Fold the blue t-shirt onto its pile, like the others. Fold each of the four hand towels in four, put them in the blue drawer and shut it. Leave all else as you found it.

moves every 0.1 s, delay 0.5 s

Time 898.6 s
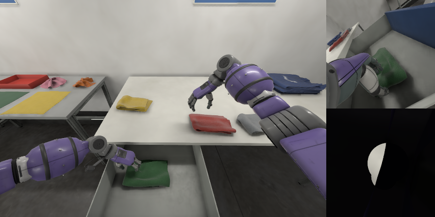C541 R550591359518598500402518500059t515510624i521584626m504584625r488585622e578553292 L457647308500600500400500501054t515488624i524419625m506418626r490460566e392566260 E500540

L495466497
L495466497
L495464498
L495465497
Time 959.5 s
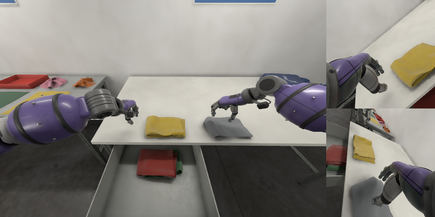C541 R574597349504600499417504556062t515509625i524585626m506585625r490540566e610551268 L461594343502599512483512402032t515477624i523430626m506429625r490460566e392550269 E500540

R488497499499481499500 L466493500501506500500
R488497500499481499500 L466493500501506500500
R491498500499486500500 L475495500501504500500
R496498500500494500500 L489498500
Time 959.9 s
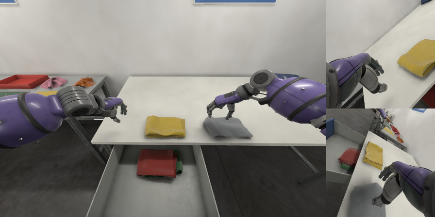C541 R570596349505600499405505531063t515508625i524586626m506586625r490540566e605550274 L447591343504599514475515404032t515477624i523430626m506429625r490460566e384545259 E500540

hold
L500500500500500500500
hold
Rt500499500m500499500
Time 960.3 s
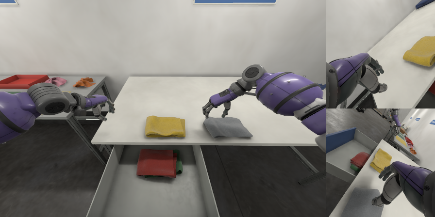C541 R565594348507600500400507506063t515508625i524586626m506586625r490540566e600550280 L434588343505599516467516407032t515477624i523430626m506429625r490460566e380542252 E500540

R501505498499499499500t501500500
R503512495500499497500t501505500i500497500m500497500r500500499
R503517494500499495500t500499500i500501500m500499500r500499500
R504518493500498494500t500506500i500496500m500496500r500500499
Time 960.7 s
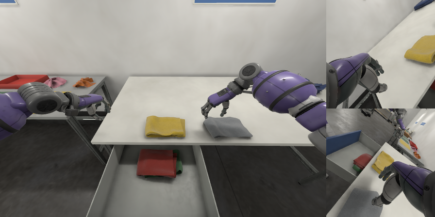C541 R564594348507600500400507501063t515508625i524586626m506586625r490540566e599549281 L431588343506599516466517408032t515477624i523430626m506429625r490460566e379541250 E500540

R503517494500498495500t500501500i500499500m500499500r500500501
R504517494500498495500t500504500i500498500m500498500r500501500
R503516495500499496500t500510499i500495500m500495499r500501498
R501513497t500499500i500500499m500501500r500500501
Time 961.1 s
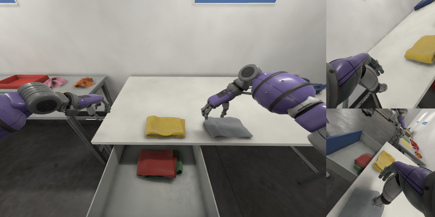C541 R565597347510600500400510500060t515509625i524585626m506584625r490540566e599551280 L431588343506599516466517407032t515477624i523430626m506429625r490460566e379541250 E500540

R500511499i500501500r500499501
R500511500t500494500
R500511500
R500511500
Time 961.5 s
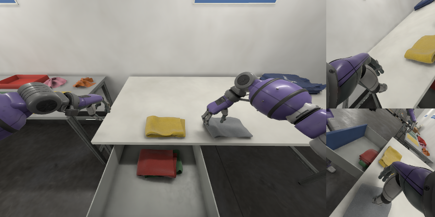C541 R567605344517598500402517497056t515512625i524583626m506582625r490540566e600553278 L431588343506599516466517407032t515477624i523430626m506429625r490460566e379541250 E500540

R500511500
R499511500
R499511500
R500511500e499501501
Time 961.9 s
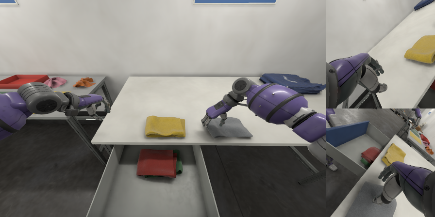C541 R567610344518598500402518497057t515511625i524583626m506583625r490540566e600555278 L431588343506599516466517407032t515477624i523430626m506429625r490460566e379541250 E500540

R501508500
R501504500
hold
hold
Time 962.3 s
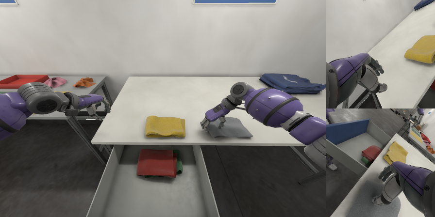C541 R567614344518598500402518497058t515511625i524583626m506583625r490540566e599557278 L431588343506599516466517408032t515477624i523430626m506429625r490460566e379541250 E500540

hold
R500502500500500502500
R501503500500500504500t500502500i500497500m500498500
Rt500505500i500498500r500500499
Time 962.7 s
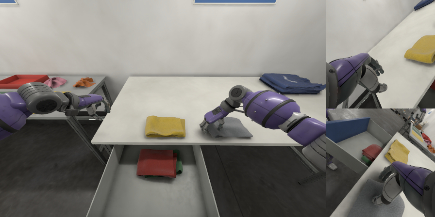C541 R567617344518598500402518497058t515511625i524583626m506583625r490540566e599557278 L431588343506599516466517408032t515477624i523430626m506429625r490460566e379541250 E500540

R502501500500500500500t500503500m500498500
R503501500500500499500t500503500i500499500
R503501500500500499500t501510499i500495499m500495499r500501498
R503501500500500498500t500504500i500495500m500495500r500500501
R503501500i500499500m500498500r500500501
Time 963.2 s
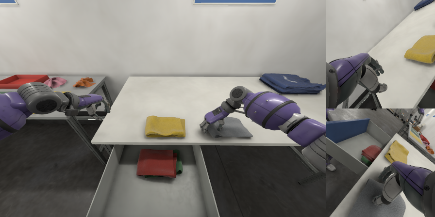C540 R567618344515599500401515497056t515511624i524582626m506582625r490540566e599558278 L431587343506599516466517408032t515477624i523430626m506429625r490460566e379541250 E500540

R502500501500500499500t501510499i499495500m500495499r500500499
R503500501500500498500t502519497i499491499m500491498r500500497
R503501500500500498500t502523495i499488498m500489497
R502501500500500498500t501520495i499489498m500490498r500500497
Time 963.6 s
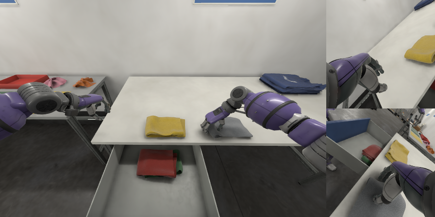C540 R568618344517599500402517497046t515517624i524578625m506578625r490540565e599557278 L431588343506599516466517407032t515477624i523430626m506429625r490460566e379541250 E500540

R503501500500500498500t501514496i500490498m500491498r500500497
R503501500500500497500t501510497i500492499m500493499
R503501500500500497500t501510497i500493499m500493499r500500497
R502501500500500498500i499493499
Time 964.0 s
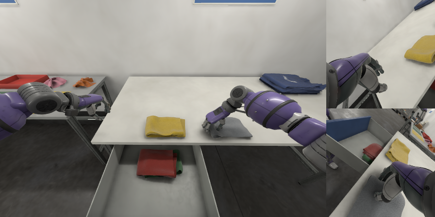C540 R569617344520598500402520497025t516530622i523570625m506570623r490540563e599557278 L431588343506599516466517407032t515477624i523430626m506429625r490460566e379541250 E500540

R503501500500500498500t502511497i499493499m499494499r500501497
R503500500t502512496i499492498m499493498
R503500500500500498500t502513496i499492498m499493498r500501498
R503500500i499492498m500492498r500501499
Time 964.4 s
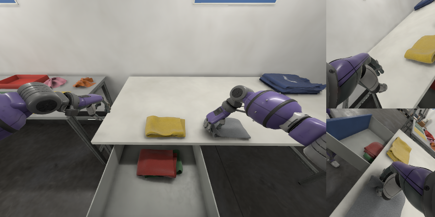C540 R570617344523597500403523497011t515538621i523563624m506563622r490540560e599557278 L431588343506599516466517408032t515477624i523430626m506429625r490460566e379541250 E500540

R502500500500500501500t502514495i499492498r500501499
R502500501500500503500t502515495i499491498m500492498r500502499
R502500500500500504500i499491497
R501500500500500504500m500492497
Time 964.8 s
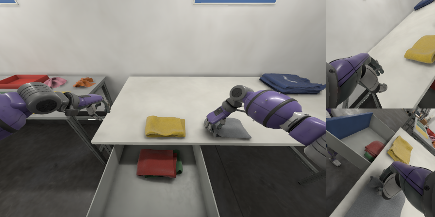C540 R571617344526597500403526497009t515538622i523562624m506562623r490541557e599556278 L431588343506599516466517408032t515477624i523430626m506429625r490460566e379541250 E500540

R501500500500500504500t502516494i499490497m500491497
R500500500500500504500
R500501500
R500501500t502517494i499490497
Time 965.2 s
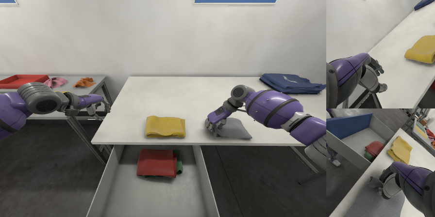C540 R572617344522597500403522497008t515538622i523561625m506561624r490543556e599556278 L431588343506599516466517408032t515477624i523430626m506429625r490460566e379541250 E500540

Rm499490496
Ri499489496
Rt502518493
hold
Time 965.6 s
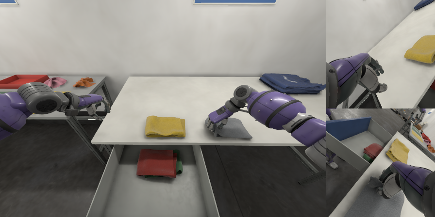C541 R572617344518598500402518497008t515538622i523561625m507560624r490543556e600557277 L431588343506599516466517408032t515477624i523430626m506429625r490460566e379541250 E500540

hold
R502493500499501501500
R503484500
R504480500500501501500
R504479500500501502500
R504480500
R503480500500501501500
R503480500500502501500
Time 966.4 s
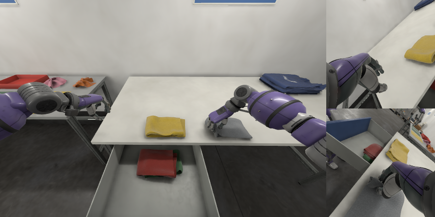C541 R573615344517599500401517498007t516538623i524560625m507560625r490543556e600556277 L431588343506599516466517407032t515477624i523430626m506429625r490460566e379541250 E500540

R504479499
R505476498500500502500e506488498
R506473496500500503500
R506470495
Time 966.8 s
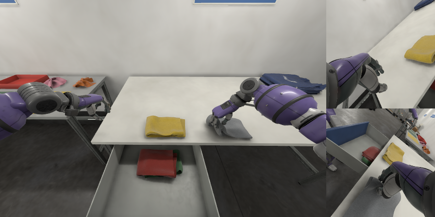C541 R574606344515599500401515499007t515538623i524560625m507560625r490543556e602553276 L431588343506599516466517408032t515477624i523430626m506429625r490460566e379541250 E500540

R506470495500500502500
R506471495499500503500
R505472495499500503500
R497474491500500502500
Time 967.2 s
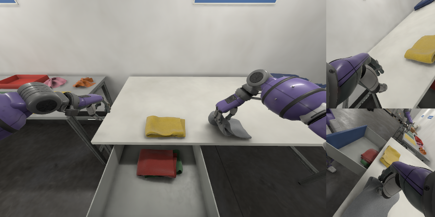C541 R576597343513599500401513500007t515538623i524560625m507560625r490543556e605548275 L431588343506599516466517407032t515477624i523430626m506429625r490460566e379541250 E500540

R488478486500500502500
R483481484
R482482484500500502500
R482481484500500502500e507493493
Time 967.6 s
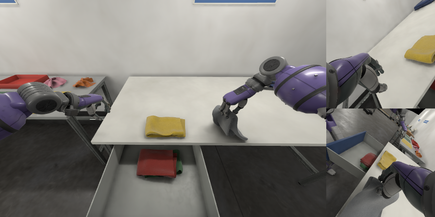C541 R578586341510600499400510500007t515538623i524560625m507560625r490543556e607545274 L431587343506599516466517408032t515477624i523430626m506429625r490460566e379541250 E500540

R483481484499500502500
R483481485499500502500m499489495
R484482486500500502500
R490489491500500502500
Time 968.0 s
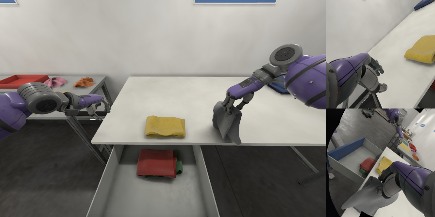C540 R573575336507600500400507500007t515538623i524560625m507561625r490543556e610543270 L431587343506599516466517408032t515477624i523430626m506429625r490460566e379541250 E500540

R497496496
hold
hold
hold
